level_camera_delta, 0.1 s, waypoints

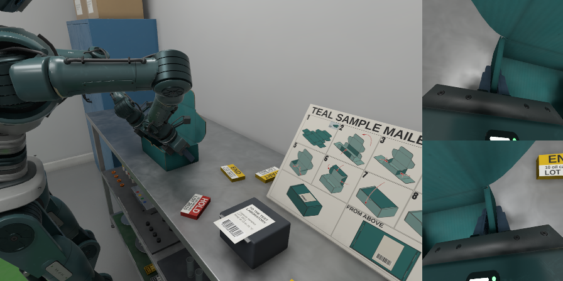R -87 447 883, 47 80 37, 60 1 -80, 18. L -220 444 1041, 51 78 37, 59 -1 -81, 9. Base. Camera 474, 0 40 92, 100 1 0

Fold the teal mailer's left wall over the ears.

R502516498501500498501 L500522500499500501507 B500500500
